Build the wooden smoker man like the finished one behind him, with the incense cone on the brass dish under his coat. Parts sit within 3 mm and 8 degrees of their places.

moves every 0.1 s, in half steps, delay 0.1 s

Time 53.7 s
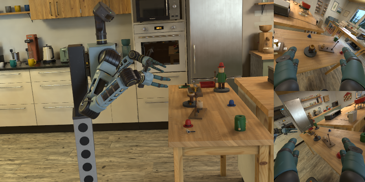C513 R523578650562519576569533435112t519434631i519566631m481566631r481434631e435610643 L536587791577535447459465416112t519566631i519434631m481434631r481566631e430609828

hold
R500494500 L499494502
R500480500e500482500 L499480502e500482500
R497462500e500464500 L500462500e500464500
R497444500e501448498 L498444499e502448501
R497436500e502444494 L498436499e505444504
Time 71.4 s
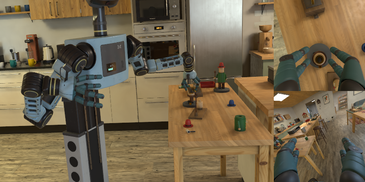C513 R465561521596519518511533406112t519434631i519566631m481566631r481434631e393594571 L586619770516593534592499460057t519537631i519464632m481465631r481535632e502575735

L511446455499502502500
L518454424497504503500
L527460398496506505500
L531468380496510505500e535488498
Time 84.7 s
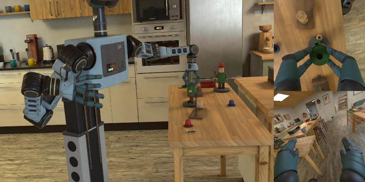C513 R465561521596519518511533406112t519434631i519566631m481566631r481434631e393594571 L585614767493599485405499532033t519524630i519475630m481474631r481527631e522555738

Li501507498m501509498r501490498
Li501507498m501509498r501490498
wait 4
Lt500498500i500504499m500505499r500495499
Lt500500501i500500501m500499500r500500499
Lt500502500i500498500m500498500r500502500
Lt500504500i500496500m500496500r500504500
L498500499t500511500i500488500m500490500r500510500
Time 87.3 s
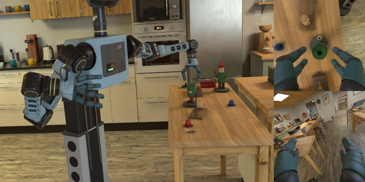C513 R465561521596519518511533406112t519434631i519566631m481566631r481434631e393594571 L585605765494599486404499529065t519540631i519459631m481460631r481541631e519555739

L489500441506428487500e435562501
L487506437504416485500e433564494
L487512437502410481500
L488514436500408482500
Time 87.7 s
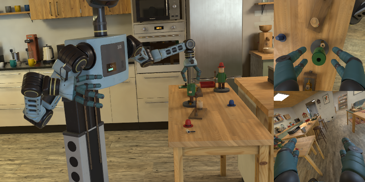C513 R465561521596519518511533406112t519434631i519566631m481566631r481434631e393594571 L583604756505599490400505493065t519540631i519459631m481460631r481541631e509565739

L490518437495408478500
L490520437492410478500
L490522440486410476500
L490524440483410476500
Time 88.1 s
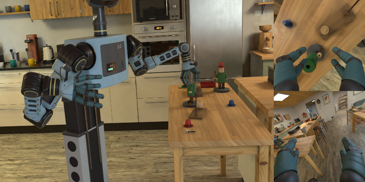C513 R465561521596519518511533406112t519434631i519566631m481566631r481434631e393594571 L582607746521598497419515443065t519540631i519459631m481460631r481541631e499577734

L489528441480412474500e449568442
L490532443479414472500e450566435
L490536446474416471500e449564427
L491538451473420470500
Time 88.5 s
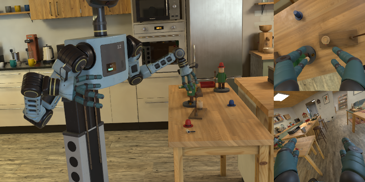C513 R465561521596519518511533406112t519434631i519566631m481566631r481434631e393594571 L581611737536593502461517409065t519540631i519459631m481460631r481541631e491588725

L493542458473428473500
L494544466476440475500
L496544476483458483500
L497540485489476488500
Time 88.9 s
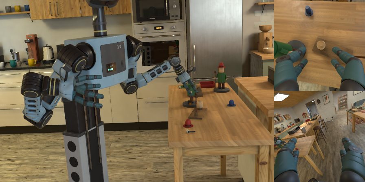C513 R465561521596519518511533406112t519434631i519566631m481566631r481434631e393594571 L580618729549587507506505400065t519540631i519459631m481460631r481541631e483598711

L498528493
L498514499498496499500
L500504500
hold
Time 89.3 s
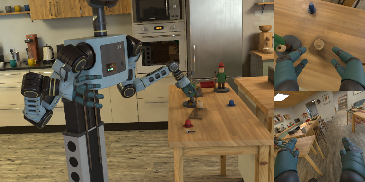C513 R465561521596519518511533406112t519434631i519566631m481566631r481434631e393594571 L579623727552585509516500401065t519540631i519459631m481460631r481541631e480600705

hold
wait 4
L500502503
hold
hold
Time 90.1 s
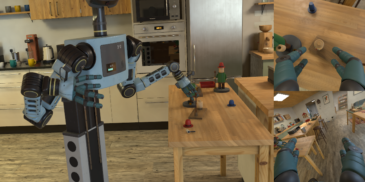C513 R465561521596519518511533406112t519434631i519566631m481566631r481434631e393594571 L579623728552585509517500401065t519540631i519459631m481460631r481541631e481600705

hold
hold
L516508503t500495500i500505500m500505500r500494500
L531520507
L538540508t500495500i500505500m500505500
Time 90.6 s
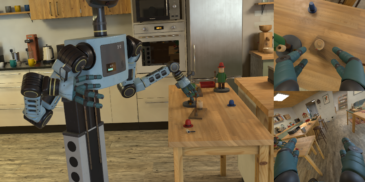C513 R465561521596519518511533406112t519434631i519566631m481566631r481434631e393594571 L580624728552585509517500401063t519539631i519460631m481460631r481540631e481600705

L532554508t500499500i500502500m500502500r500498500
L522560505t500495500i500507500m500507500r500493500
L510556503t500500501i500501500m500501500r500499500
L503548500t500495500i500507500m500507500r500493500
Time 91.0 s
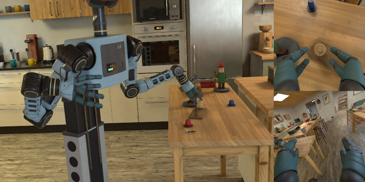C513 R465561521596519518511533406112t519434631i519566631m481566631r481434631e393594571 L586632729552585509517500401054t519535631i519465631m481465631r481535631e485601705

L498534499t500501500i500499500m500499500r500501500
L498520499i500499500m500499500
Lt500502500i500498500
hold
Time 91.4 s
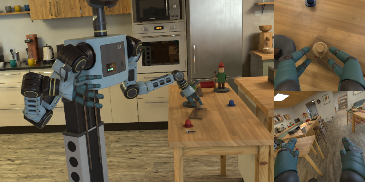C513 R465561521596519518511533406112t519434631i519566631m481566631r481434631e393594571 L586638729552585509517500401049t519533631i519467631m481468631r481532631e485602703

hold
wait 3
Lt500488500i500512500m500512500r500488500
hold
Lt500495500i500505500m500505500r500496500
